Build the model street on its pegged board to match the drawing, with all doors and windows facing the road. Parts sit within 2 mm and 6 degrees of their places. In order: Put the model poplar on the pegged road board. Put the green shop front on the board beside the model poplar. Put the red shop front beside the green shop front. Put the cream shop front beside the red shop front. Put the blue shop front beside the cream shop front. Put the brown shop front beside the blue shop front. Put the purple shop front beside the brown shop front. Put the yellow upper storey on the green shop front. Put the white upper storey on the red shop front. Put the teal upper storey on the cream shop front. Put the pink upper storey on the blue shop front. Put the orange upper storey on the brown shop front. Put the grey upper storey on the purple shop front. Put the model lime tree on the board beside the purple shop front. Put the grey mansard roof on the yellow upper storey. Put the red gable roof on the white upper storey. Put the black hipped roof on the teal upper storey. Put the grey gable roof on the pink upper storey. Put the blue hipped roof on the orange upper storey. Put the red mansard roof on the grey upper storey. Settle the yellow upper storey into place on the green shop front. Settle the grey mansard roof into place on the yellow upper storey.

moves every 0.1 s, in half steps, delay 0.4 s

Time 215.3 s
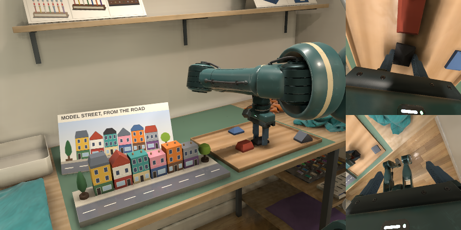C519 R681551508488599498599512504110e748516470 L580621511500600500463500593043e519546472

L403468452e443482407
L404472451e449486401
L403472449e453494390
L401468450500498500500e463496390
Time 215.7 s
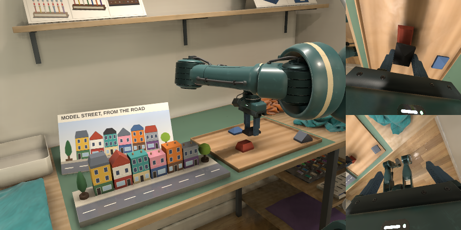C519 R681551507488599498599512504110e748516470 L567609504500600501463499593043e510540462

L401472450
L401470450498498501500
L404472451498498501500
L403470452
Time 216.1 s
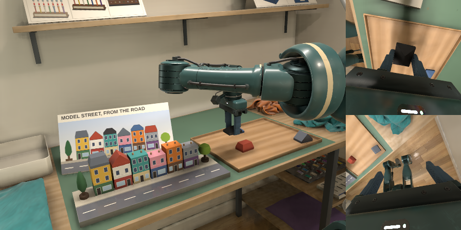C519 R681551508488599498599512504110e748516470 L547603494500600501462499593043e498537441

L401470450498498501500
L403470452498498501500
L403472452
L401472450500498500500
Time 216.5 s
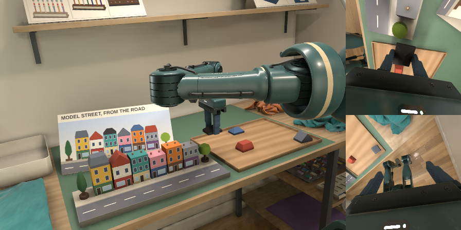C519 R681551508488599498599512504110e748516470 L526597484500600501461499592043e494539418

L404472451500498500500
L401470450498498501500
L401474450498498501500e511512467
L403484452e509514477
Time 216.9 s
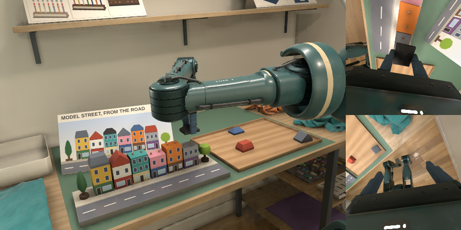C519 R681551508488599498599512504110e748516470 L508591475500600500460500592043e495542401

L408508455
L421530460498498501500
L444544472
L464544483
